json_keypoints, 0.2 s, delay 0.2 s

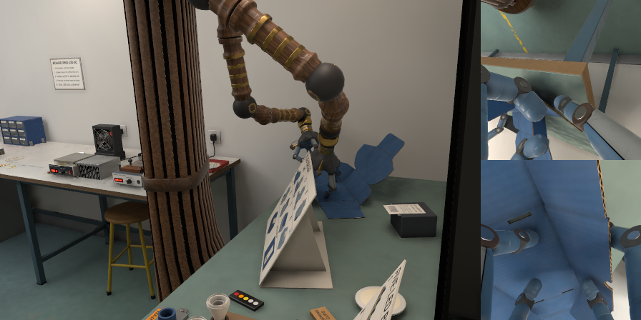R 438 115 38, -13 31 -94, -47 82 33, 90, tips 0 -54 178, 56 0 178, 0 55 179, -56 0 179. L 450 456 32, 19 -60 -78, -12 77 -62, 15, tips 0 0 179, 34 0 132, 0 -35 132, -99 0 179. Base. Camera 308 -1533 629, -11 96 -27, 99 10 -5
{"right": {"points": [453.8, 78.6, 151.1, 464.5, 70.3, 19.8, 412.4, 160.3, 56.0], "thumb": [0.0, -54.5, 178.0], "index": [55.6, 0.2, 178.5], "middle": [0.5, 55.2, 178.8], "ring": [-55.6, 0.3, 178.9]}, "left": {"points": [428.1, 527.5, 125.8, 448.3, 469.0, 21.5, 452.6, 442.0, 43.4], "thumb": [0.0, 0.2, 179.0], "index": [34.3, -0.2, 132.5], "middle": [0.1, -34.5, 132.2], "ring": [-99.4, 0.3, 178.8]}, "base": [0.0, 0.0, 0.000]}

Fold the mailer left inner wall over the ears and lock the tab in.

{"right": {"points": [454.8, 76.5, 143.7, 467.6, 66.1, 9.8, 409.0, 165.4, 53.2], "thumb": [0.0, -67.6, 182.0], "index": [55.7, 0.3, 178.4], "middle": [0.4, 55.2, 178.7], "ring": [-55.6, 0.3, 178.8]}, "left": {"points": [428.5, 515.5, 114.5, 448.6, 457.2, 10.1, 453.0, 430.3, 31.8], "thumb": [0.0, -0.4, 178.4], "index": [34.3, 0.1, 133.0], "middle": [0.1, -34.8, 132.7]}, "base": [-0.2, 0.0, 0.000]}
